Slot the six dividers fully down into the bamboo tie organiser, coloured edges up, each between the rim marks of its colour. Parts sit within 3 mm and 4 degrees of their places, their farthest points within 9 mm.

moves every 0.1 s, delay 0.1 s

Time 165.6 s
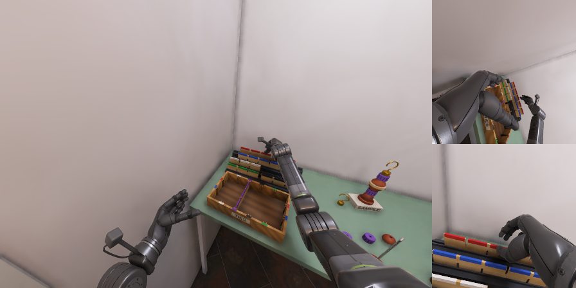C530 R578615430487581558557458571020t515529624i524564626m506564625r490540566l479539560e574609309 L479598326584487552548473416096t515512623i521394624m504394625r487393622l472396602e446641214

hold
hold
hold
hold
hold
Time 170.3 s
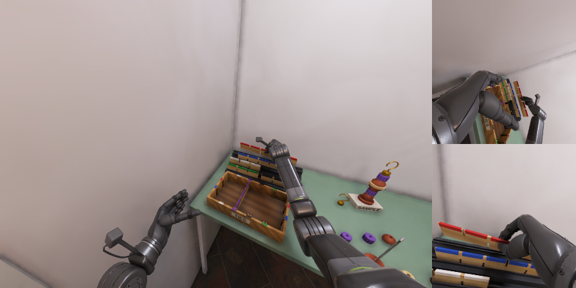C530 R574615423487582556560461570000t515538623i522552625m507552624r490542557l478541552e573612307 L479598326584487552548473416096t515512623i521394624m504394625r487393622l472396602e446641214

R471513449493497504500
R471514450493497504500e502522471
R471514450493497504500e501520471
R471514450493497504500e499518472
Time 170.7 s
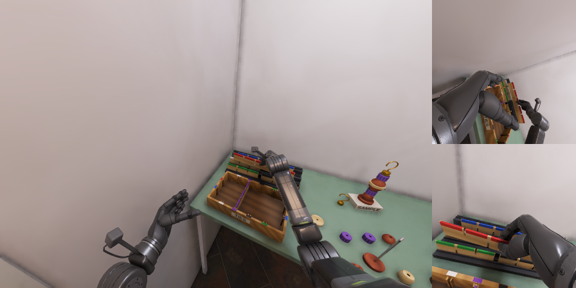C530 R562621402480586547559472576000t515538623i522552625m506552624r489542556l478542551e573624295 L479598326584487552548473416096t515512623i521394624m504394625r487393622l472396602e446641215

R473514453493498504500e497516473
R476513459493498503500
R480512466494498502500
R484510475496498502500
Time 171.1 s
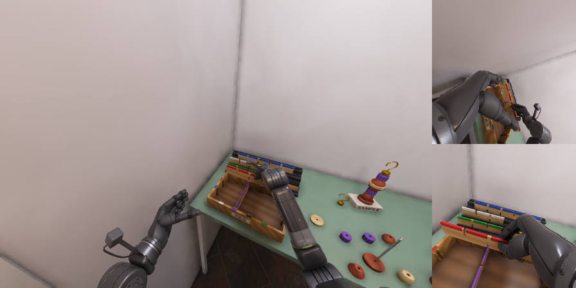C530 R550627382474589538557482580000t515538623i522552625m506552624r489542556l478542551e572632281 L479598327584487552548474416096t515512623i521394624m504394625r487393622l472396602e446641215

R489507483
R494503491
R497501496499500500500
hold
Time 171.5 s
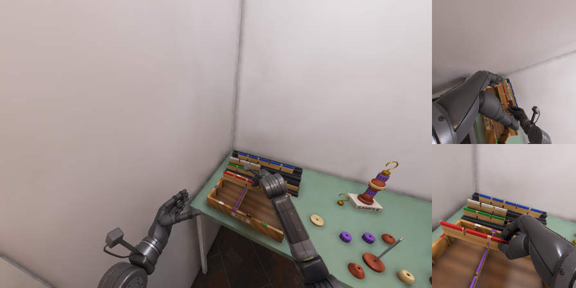C530 R547630377473589536557484581000t515538623i522552625m506552624r489542556l478542551e571633278 L479598327584487552548473416096t515512623i521394624m504394625r487393622l472396602e446641215

hold
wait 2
R499499501
hold
Rt503526488m500490495r500501500
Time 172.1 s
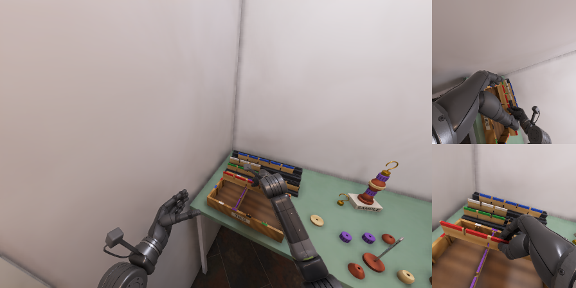C530 R547630377473589536557485581000t515538623i522552625m506552624r489542556l478542551e571633278 L479598327584487552548473416096t515512623i521394624m504394625r487393622l472396602e446641215

R498499500
hold
hold
Rm497489494l502498502
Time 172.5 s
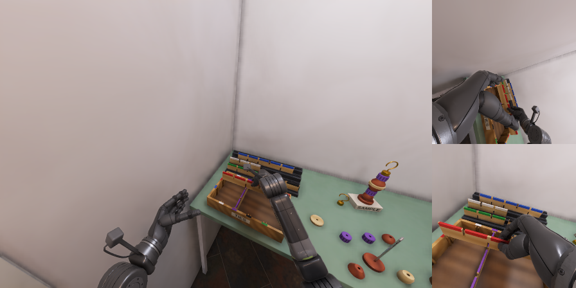C530 R547630377473589536557485581000t515538623i522552625m508552624r490543556l478542551e571633278 L479598327584487552548473416096t515512623i521394624m504394625r487393622l472396602e446641215

hold
hold
Rl501498502
hold
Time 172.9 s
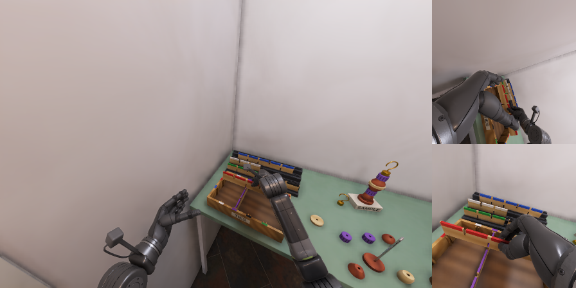C530 R547630377473589536557485581000t514538623i522552625m504552624r490543557l479539553e571633278 L479598327584487552548473416096t515512623i521394624m504394625r487393622l472396602e446641215

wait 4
R499501500501500500500
R499503501503500500500
R499503501
hold
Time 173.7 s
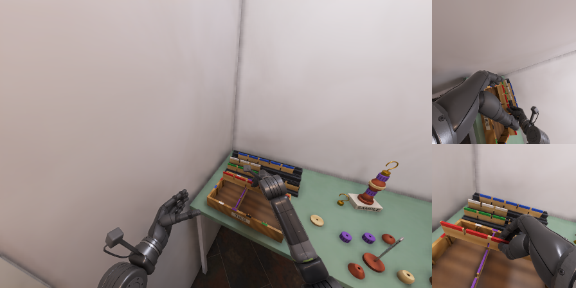C530 R547631378473588538557483581000t514538623i522552625m504552624r490543556l479538554e571634277 L479598327584487552548473416096t515512623i521394624m504394625r487393622l472396602e446641215

hold
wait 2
R499503500
R499508500
R499510499501500499500
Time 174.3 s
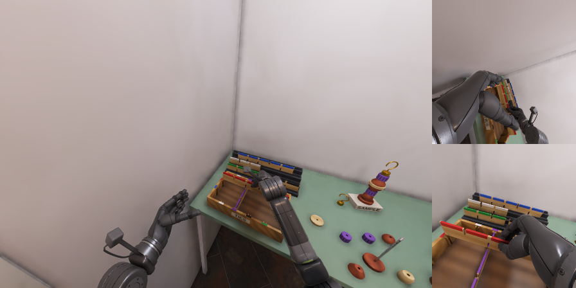C530 R547633378473588538557483581000t514538623i522552625m504552624r490543556l479538554e570634275 L479598327584487552548473416096t515512623i521394624m504394625r487393622l472396602e446641215

R499509499
R498506500
R499504500
hold
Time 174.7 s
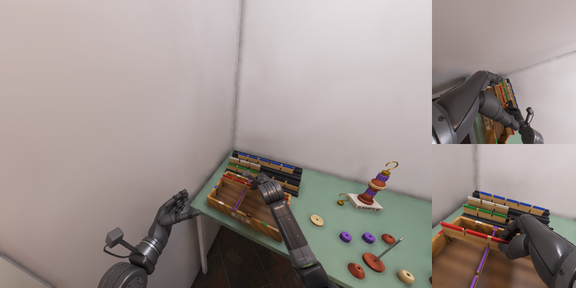C530 R547635378473588539557482580000t514538623i522552625m504552624r490543556l479538554e570635274 L479598327584487552548473416096t515512623i521394624m504394625r487393622l472396602e446641215

hold
hold
R498500500
R497500501
R496499502
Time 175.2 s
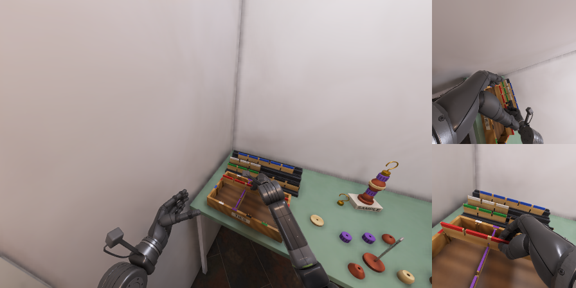C530 R547636378473588539557482580000t514538623i522552625m504552624r490543556l479538554e570635274 L479598327584487552548473416096t515512623i521394624m504394625r487393622l472396602e446641215

hold
R497500501
R497502501
R497504500
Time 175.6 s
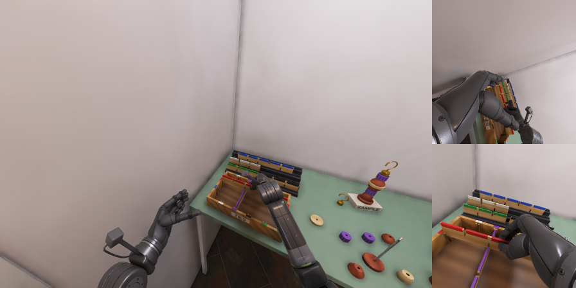C530 R546636378474588539557482580000t514538623i522552625m504552624r490543556l479538554e569635274 L479598327584487552548474416096t515512623i521394624m504394625r487393622l472396602e446641215

R497505500
R498506501
R498507500
R498507500
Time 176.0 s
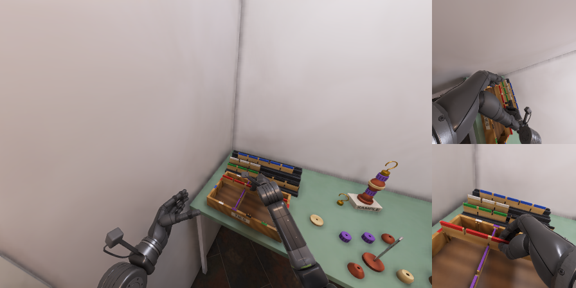C530 R546638378474588539557481580000t514538623i522552625m504552624r490543556l479538554e570635273 L479598327584487552548474416096t515512623i521394624m504394625r487393622l472396602e446641215

R499507500
R499507500
R499507500
R499507500
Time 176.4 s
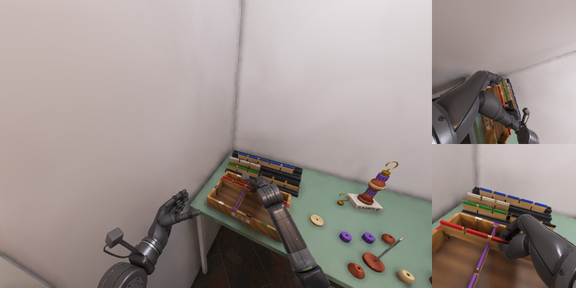C530 R547640378473588539557481580000t514538623i522552625m504552624r490543556l479538554e570636272 L479598327584487552548474416096t515512623i521394624m504394625r487393622l472396602e446641215

R499506500
R498506500
R498506500
R499506500
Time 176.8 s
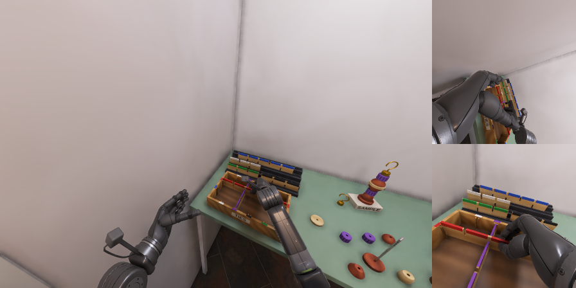C530 R547643378473588539557482580000t514538623i522552625m504552624r490543556l479538554e570636270 L479598327584487552548473416096t515512623i521394624m504394625r487393622l472396602e446641215

R499505500
R499505500
R499505500
R499506500
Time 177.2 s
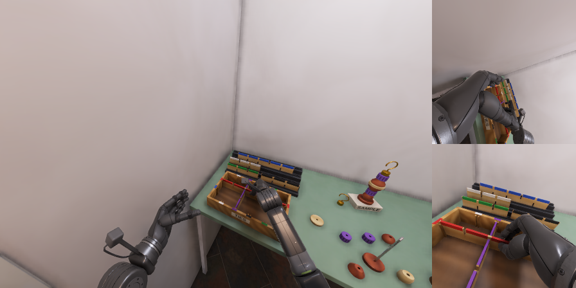C530 R547645378473588539557482580000t514538623i522552625m504552624r490543556l479538554e569636270 L479598327584487552548474416096t515512623i521394624m504394625r487393622l472396602e446641215

R499506500
R499505500
hold
R499504500499500500500
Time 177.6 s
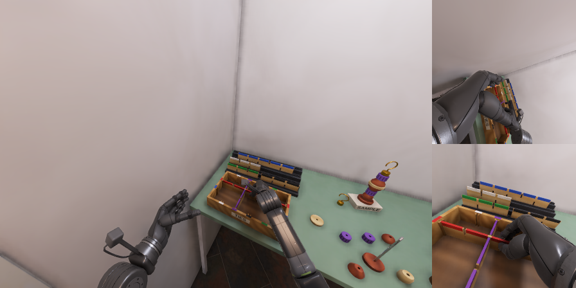C530 R547647378473588539557481580000t514538623i522552625m504552624r490543556l479538554e569637269 L479598327584487552548474416096t515512623i521394624m504394625r487393622l472396602e446641215

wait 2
R499501500t502516494i499492497m501493497
R499499500t500503499i500499499m500499499
R499499500t500499500i500501500m500501500
R499497500t500499500i500501500m499501500
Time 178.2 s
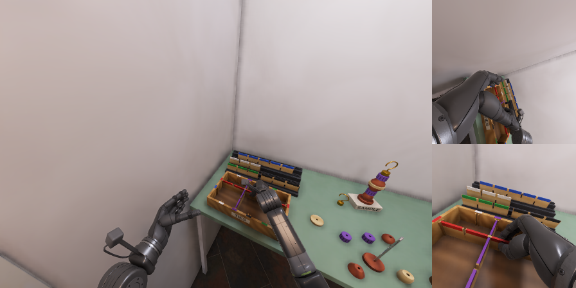C530 R547647378473588539557482580000t514538623i522553625m504553624r490543556l479538554e569637269 L479598327584487552548474416096t515512623i521394624m504394625r487393622l472396602e446641215

R499487500t500498500i500502500m500502500e504498505
R499476501t500498500i500502500m500502500e505496511
R498464507502501499500t500493500i500509500m500507500r500499502l500500502
R498458515504502497500t501494500i501508500m501508500r500499504l500500503
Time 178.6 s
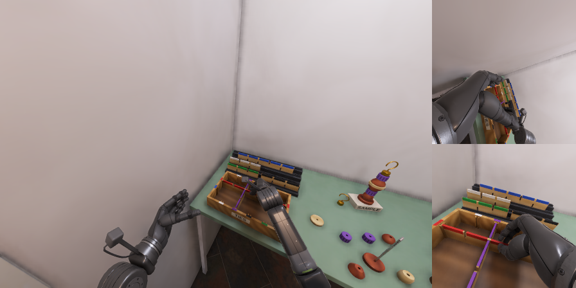C530 R547640378473588539557482580006t514535624i522556625m504556624r490543557l479538554e570635273 L479598327584487552548473416096t515512623i521394624m504394625r487393622l472396602e446641215

R498466532506502496500t501496501m502507501r500498506
R497479547507502496500i501503500r500500504
R497487555507503496500r500500502l501500502
R497489556507503496500r500500502e486481538
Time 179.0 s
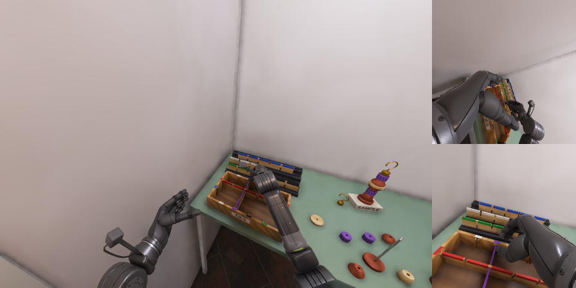C530 R547629391479586546558473577019t515529624i523563625m505564625r490541562l479538557e567632284 L479598327584487552548474416096t515512623i521394624m504394625r487393622l472396602e446641215

R497492555507503496500r500500502
R498495552506503496500l500501501
R497499546506502496500r500500501
R497503537505502497500r500499501l500501501
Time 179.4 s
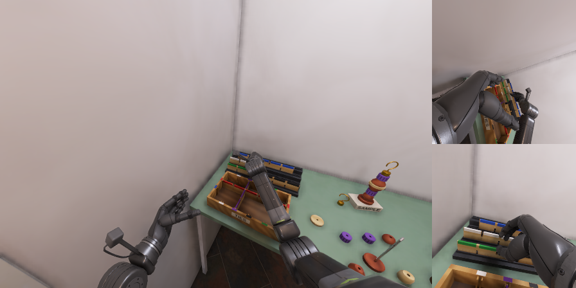C530 R547625417486583555559462571020t515530625i523564625m506564625r490542564l479539559e559621302 L479598326584487552548473416096t515512623i521394624m504394625r487393622l472396602e446641215

R497506527504501498500
R498507518503501499500r500499501
R499505508r500499501
R499501502
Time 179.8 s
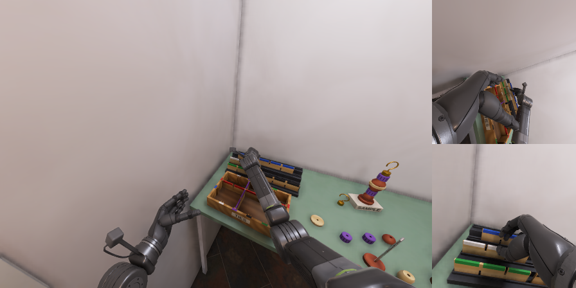C530 R547628427490580559559458569020t515530625i523564625m506564625r490541565l479539559e556617307 L479598326584487552548473416096t515512623i521394624m504394625r487393622l472396602e446641214

hold
hold
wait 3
R500498498
hold
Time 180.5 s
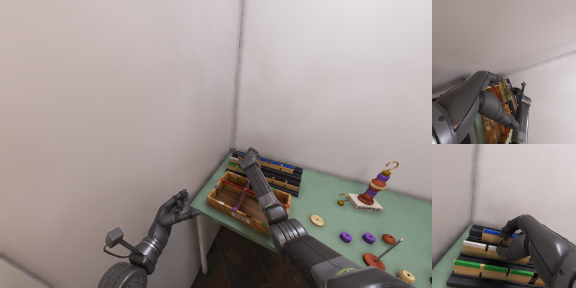C530 R547628428490580559560457568020t515530625i523564625m506564625r490540566l479539559e555617307 L479598326584487552548473416096t515512623i521394624m504394625r487393622l472396602e446641215

hold
hold
R500505501
R501512503
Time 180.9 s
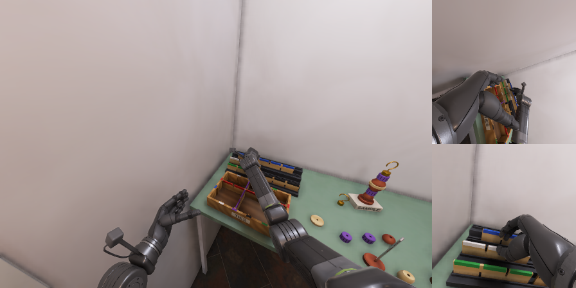C530 R547628428490580559560457568020t515530625i523564625m506564625r490540566l479539559e555617307 L479598326584487552548473416096t515512623i521394624m504394625r487393622l472396602e446641215

R501517502
R500517500
R499514499
R499508499
